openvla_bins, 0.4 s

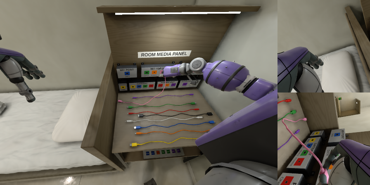R 179 -114 648, -9 1 100, -100 0 -9, 4, tips 19 33 107, 19 59 109, 6 46 61, -10 44 54. L -321 -23 287, 0 70 72, 45 64 -62, 96, tips 15 12 123, 21 -106 124, 4 -106 125, -13 -107 122. Base. Head -27 46. Camera 1376, 0 -70 -72

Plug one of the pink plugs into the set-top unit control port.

126 123 131 128 128 128 0 127 124 131 127 132 131 128 128 128 128 128 128 128 128 128 128 128 128 255 128 128 128 128 128 128 128 128 128 128 128 128 128 128 128 128 128
